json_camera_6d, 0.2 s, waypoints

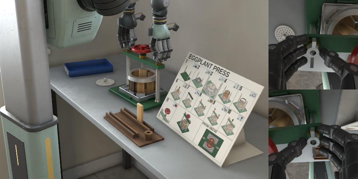R 103 -139 1740, 0 92 39, 56 32 -76, 20, tips 0 -20 145, 23 17 146, 0 18 147, -23 16 146. L -27 -209 1906, 0 92 39, 55 32 -77, 20, tips 0 19 145, 23 -17 147, 0 -19 147, -23 -17 147. Base. Camera 780, 0 -92 -39
{"right": {"position": [0.103, -0.139, 1.740], "rotation": [0.830, -0.218, 0.514, 0.558, 0.322, -0.765], "gripper": 0.020, "thumb": [0.000, -0.020, 0.145], "index": [0.023, 0.017, 0.146], "middle": [0.000, 0.018, 0.147], "ring": [-0.023, 0.016, 0.146]}, "left": {"position": [-0.027, -0.209, 1.906], "rotation": [0.835, -0.217, 0.506, 0.550, 0.324, -0.769], "gripper": 0.020, "thumb": [0.000, 0.019, 0.145], "index": [0.023, -0.017, 0.147], "middle": [0.000, -0.019, 0.147], "ring": [-0.023, -0.017, 0.147]}, "base": [0.000, 0.000, 0.000]}

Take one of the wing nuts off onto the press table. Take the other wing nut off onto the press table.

{"right": {"position": [0.103, -0.139, 1.740], "rotation": [0.830, -0.218, 0.514, 0.558, 0.322, -0.765], "gripper": 0.002, "thumb": [0.000, -0.003, 0.137], "index": [0.023, 0.009, 0.143], "middle": [0.000, 0.008, 0.143], "ring": [-0.023, 0.009, 0.143]}, "left": {"position": [-0.026, -0.209, 1.906], "rotation": [0.835, -0.217, 0.506, 0.550, 0.324, -0.770], "gripper": 0.002, "thumb": [0.000, 0.008, 0.141], "index": [0.023, -0.012, 0.145], "middle": [0.000, -0.011, 0.144], "ring": [-0.023, -0.012, 0.145]}, "base": [0.000, 0.000, 0.000]}
